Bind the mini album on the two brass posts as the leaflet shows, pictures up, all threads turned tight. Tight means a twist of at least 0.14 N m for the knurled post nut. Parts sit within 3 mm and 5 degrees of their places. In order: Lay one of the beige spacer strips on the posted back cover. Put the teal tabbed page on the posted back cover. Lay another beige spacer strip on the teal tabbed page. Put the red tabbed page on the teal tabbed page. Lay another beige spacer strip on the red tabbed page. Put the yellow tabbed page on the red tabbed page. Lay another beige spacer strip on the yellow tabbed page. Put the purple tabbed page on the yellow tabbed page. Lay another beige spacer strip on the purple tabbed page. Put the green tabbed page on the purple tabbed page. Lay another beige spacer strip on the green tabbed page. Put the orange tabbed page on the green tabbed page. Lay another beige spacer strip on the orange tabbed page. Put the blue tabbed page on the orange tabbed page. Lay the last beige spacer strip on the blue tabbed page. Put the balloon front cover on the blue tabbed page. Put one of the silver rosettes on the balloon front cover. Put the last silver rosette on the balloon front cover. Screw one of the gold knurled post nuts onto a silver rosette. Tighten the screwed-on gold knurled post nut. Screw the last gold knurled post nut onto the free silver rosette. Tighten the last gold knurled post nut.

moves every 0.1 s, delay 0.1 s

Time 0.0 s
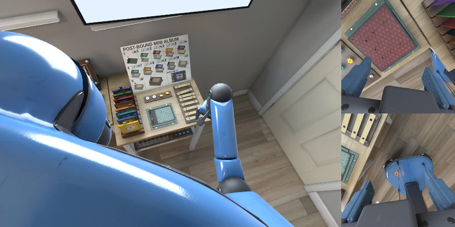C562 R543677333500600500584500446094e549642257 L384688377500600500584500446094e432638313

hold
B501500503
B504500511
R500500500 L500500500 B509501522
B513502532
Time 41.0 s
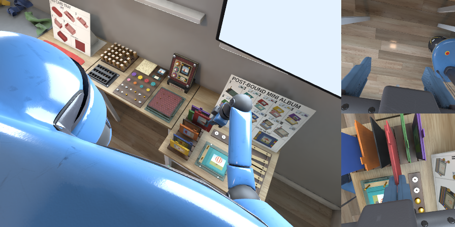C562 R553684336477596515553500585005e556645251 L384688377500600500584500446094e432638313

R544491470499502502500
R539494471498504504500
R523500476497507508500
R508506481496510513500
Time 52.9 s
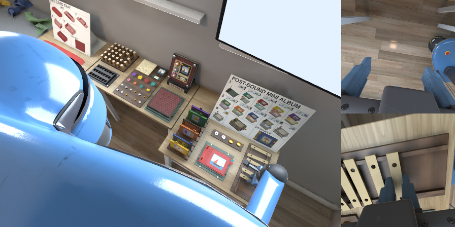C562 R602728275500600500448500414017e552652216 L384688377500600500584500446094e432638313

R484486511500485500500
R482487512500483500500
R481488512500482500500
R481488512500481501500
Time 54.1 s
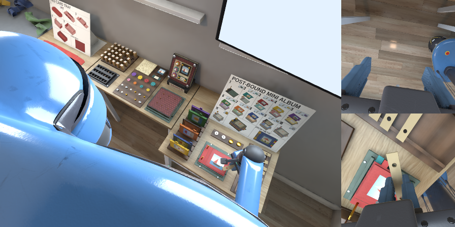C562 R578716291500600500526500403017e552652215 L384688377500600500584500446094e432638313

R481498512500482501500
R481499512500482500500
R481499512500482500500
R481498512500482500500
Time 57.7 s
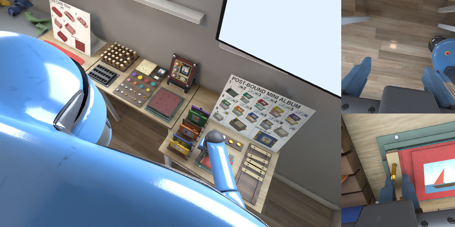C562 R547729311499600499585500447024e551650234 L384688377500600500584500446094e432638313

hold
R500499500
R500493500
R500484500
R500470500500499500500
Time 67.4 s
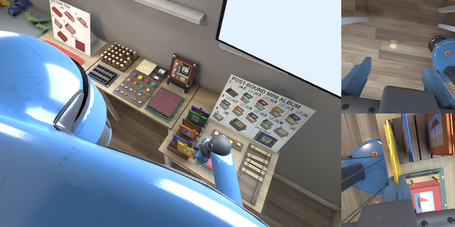C562 R529694302477596514553500585005e552652215 L384688377500600500584500446094e432638313

R528474482
R540482475
R544487472
R545490471499501501500
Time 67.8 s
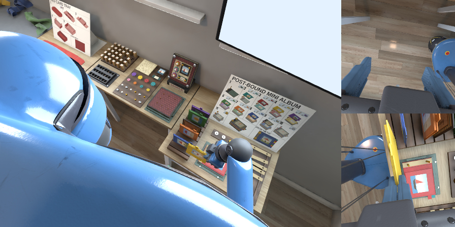C562 R543683294477596515553500585005e552652211 L384688377500600500584500446094e432638313

R544492472499502502500
R534496479498505506500
R518504489496509510500
R507508496496511513500
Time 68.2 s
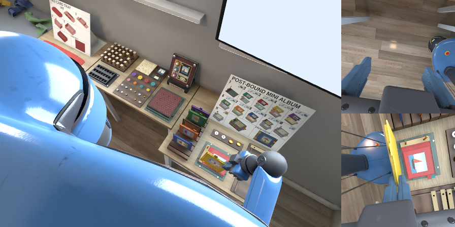C562 R559681284470594515558506581005e548651205 L384688377500600500584500446094e432638314

R503509498497512514500
R503509499497512514500
R503509498496511515500
R503509498496511515500
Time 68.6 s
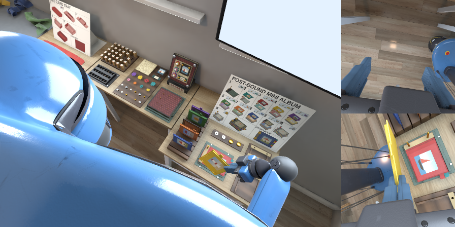C562 R560685283453587516568524569005e546652207 L384688377500600500584500446094e432638313

R503509499497512514500
R503508500497512514500
R503508500497512514500
R504508499497512514500
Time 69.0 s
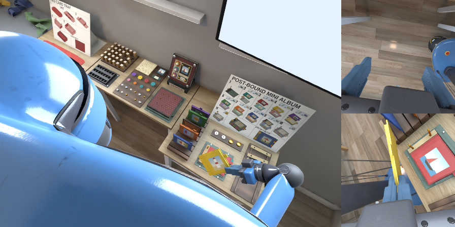C562 R561689283438575522572543555005e546652209 L384688377500600500584500446094e432638314

R504508499496511514500
R504508500496511514500
R504508500497512514500
R504507500497512514500
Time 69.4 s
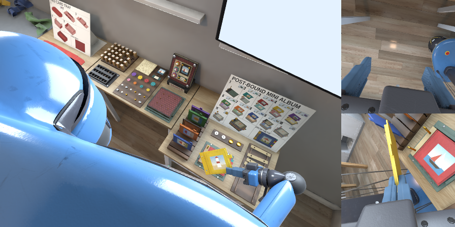C562 R563692283428562530569561539005e546652211 L384688377500600500584500446094e432638314

R504507500497511514500
R505508500497511514500
R505508500496512514500
R505507500496512514500
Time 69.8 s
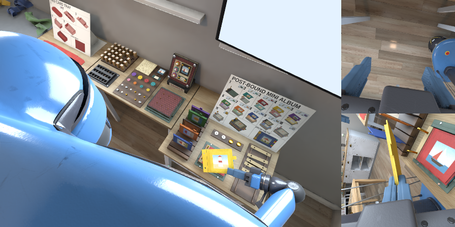C562 R565696283422547541559577524005e547652213 L384688377500600500584500446094e432638314

R506507500497511514500
R506508500497511515500
R506508501497512515500
R506508501497512514500
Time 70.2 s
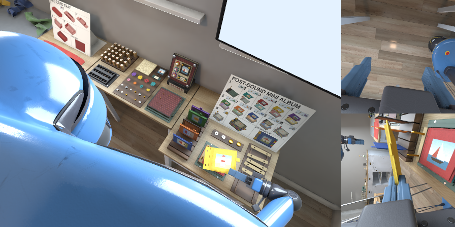C562 R568699283421531553543590511005e549652214 L384688377500600500584500446094e432638314

R506508500496511514500
R506508500496511514500
R506508500497512514500
R506510501497511513500
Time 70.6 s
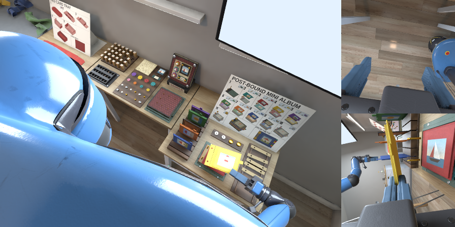C562 R570703283426519564526597501005e551652216 L384688377500600500584500446094e432638314

R504513502497509510500
R500515502498506507500
R497517502
R497513502
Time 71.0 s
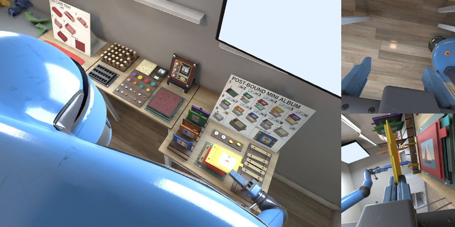C562 R571709284433510574508600495005e554652217 L384688377500600500584500446094e432638314

hold
hold
hold
R494500503
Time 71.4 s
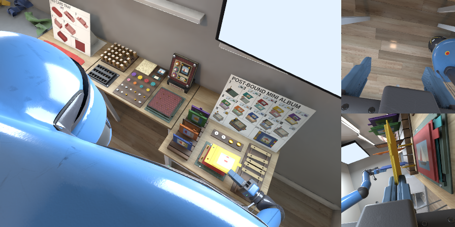C562 R571712284433510574509599494005e556652218 L384688377500600500584500446094e432638313

R489501506500500501500
R488502507
R489502506
R493503503501500500500
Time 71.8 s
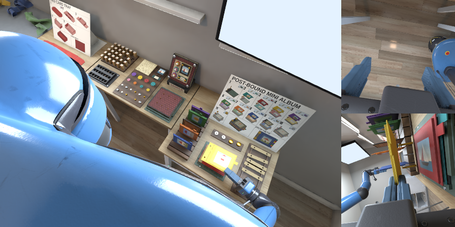C562 R567712287433510573508600494005e554652217 L384688377500600500584500446094e432638314

R498505501
R501506500
R500508500499500499500
R499512500498500497500
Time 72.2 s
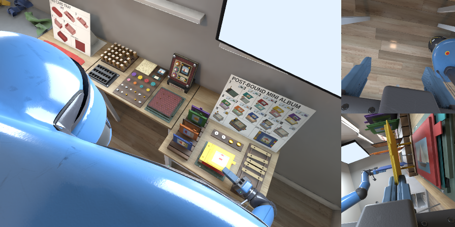C562 R566715287433509574508600495005e555652218 L384688377500600500584500446094e432638314

R499515500497500495500
R499513500497500495500
R499510500497500496500
R500505500
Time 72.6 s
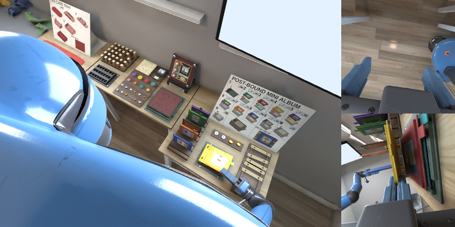C562 R565721287434516573514599491005e556652219 L384688377500600500584500446094e432638313

hold
R500500500
hold
R500500500500500500521
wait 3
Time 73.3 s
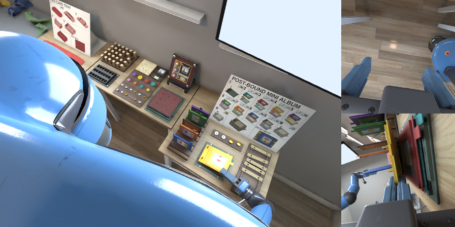C562 R565722287434518573515598490005e556652219 L384688377500600500584500446094e432638314

hold
hold
R501499499
R505498495
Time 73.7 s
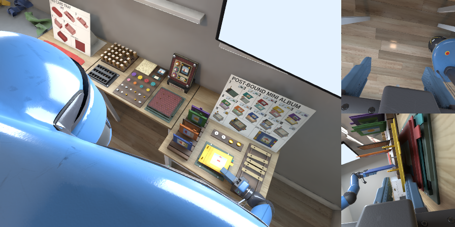C562 R565722287434518573515598490026e556652219 L384688377500600500584500446094e432638314

R509497489
R516496483
R520495482499501500500
R519495492494504499500
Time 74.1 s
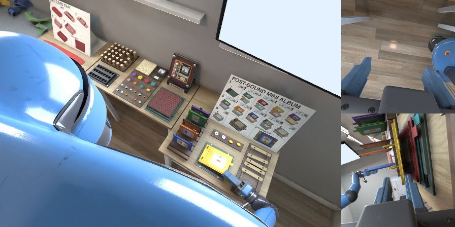C562 R569720283434518573515598490026e557652218 L384688377500600500584500446094e432638313

R515497503489507499500
R513497509487510499500
R513497511486511499500
R514498511486511499500
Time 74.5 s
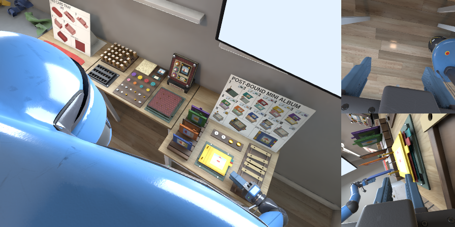C562 R577719283442529576515596475026e552652216 L384688377500600500584500446094e431638314

R514499510486511499500
R515499508486511499500
R515500506485511499500
R515500506486511499500
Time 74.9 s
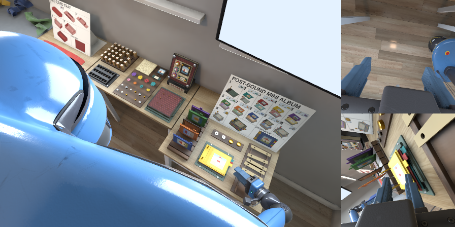C562 R583718287455547576510587452026e546652213 L384688377500600500584500446094e432638314

R513500505486511499500
R513501504486511499500
R514501503486511499500
R513502501485511499500
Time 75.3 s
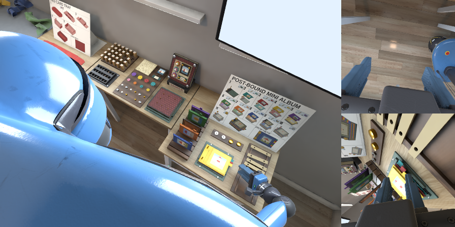C562 R589719289468564570501574433026e543652211 L384688377500600500584500446094e432638314

R513503500485511499500
R513503500486511499500
R512503499486511499500
R512503498485511499500
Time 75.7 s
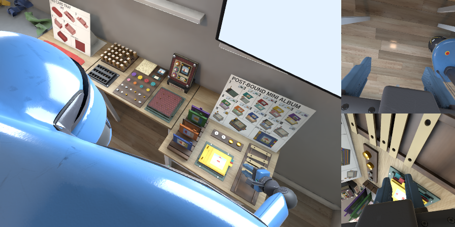C562 R595720289480579558490557419026e544652211 L384688377500600500584500446094e432638314

R512503497485511499500
R511503497486511499500
R510504496486511499500
R510503495485511499500
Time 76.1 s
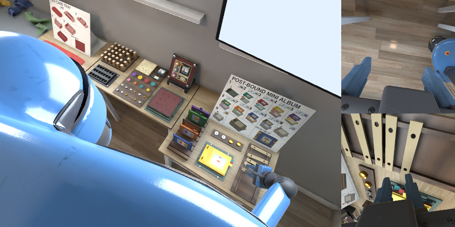C562 R600721288490590542476538411026e547652212 L384688377500600500584500446094e432638314

R509503494485511499500
R509503494485511499500
R508502494485510499500
R507501495486510499500
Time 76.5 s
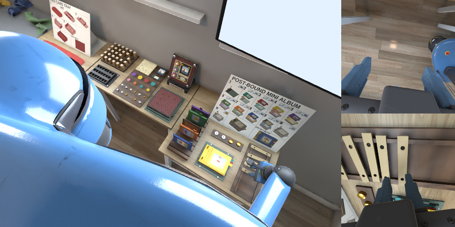C562 R604723286497598521461518410026e552652216 L384688377500600500584500446094e432638314

R506501494488510499500
R504501495491507499500
R503501497494504499500
hold
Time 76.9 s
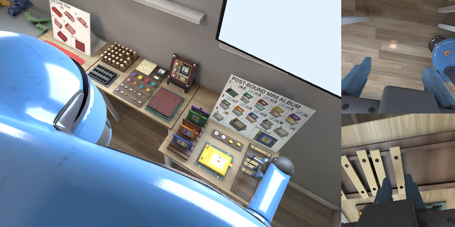C562 R607723284500600503449503414026e556652221 L384688377500600500584500446094e432638313

hold
hold
R500506500499500501500
R500514500
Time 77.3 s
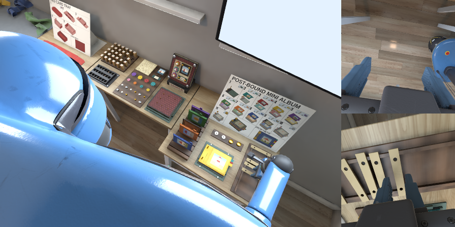C562 R607724283500600501447501415026e557652222 L384688377500600500584500446094e432638314

R500516500
R500514500
R500508500
hold
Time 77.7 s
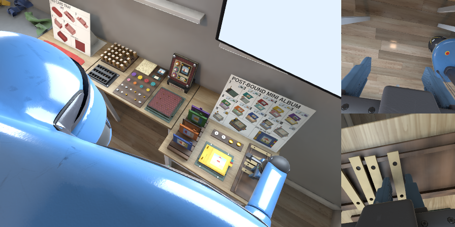C562 R607730283499600499447499415026e558652224 L384688377500600500584500446094e432638313

hold
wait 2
R500500499500500500474
hold
R500500500
